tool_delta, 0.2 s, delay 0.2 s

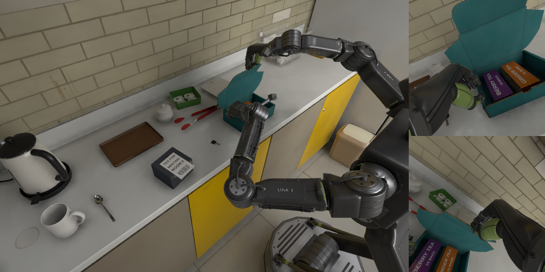R 184 473 921, -21 95 23, -60 -32 73, 0, tips 14 43 123, 21 51 126, 5 47 122, -12 51 122, -28 53 109. L 147 657 807, 11 91 40, 62 25 -74, 21, tips 16 -31 124, 21 -66 125, 4 -67 125, -13 -67 122, -28 -69 109. Base. Camera 747, -2 69 72, 100 3 0

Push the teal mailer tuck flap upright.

R499473546502500500500t501504499i500492497m500501502r500496500l500496500 L498499507499500500510t497510502i500500500m500500500r500500500l500500500 B500500500
